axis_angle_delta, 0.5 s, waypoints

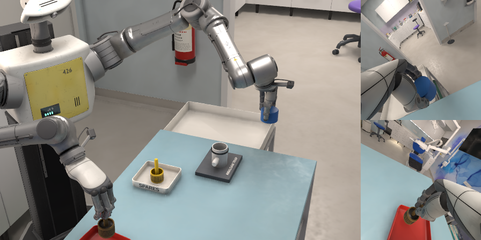R 683 -165 138, 10 2 -99, 99 9 11, 0, tips 17 44 134, 25 58 135, 6 62 136, -11 55 131. L 647 513 158, 0 0 -100, 54 -84 0, 50, tips 13 -18 134, 25 -85 135, 7 -83 135, -11 -77 131. Base. Camera 1501 -565 911, -67 54 -50, 64 77 -2

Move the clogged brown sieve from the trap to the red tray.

right position: 0.7 -4.4 -2.3; rotation: -0.11 -0.02 -0.99 3.4; thumb: -0.2 0.9 -0.4; index: -0.1 -0.4 -0.1; middle: 0.0 -0.7 -0.3; ring: 0.0 0.1 0.0
left position: 0.0 0.0 0.0; gripper: 3.5; thumb: 0.5 -4.7 -1.7; index: -0.2 3.1 -0.8; middle: 0.1 1.4 -0.3
base: 0.0 0.0 0.0
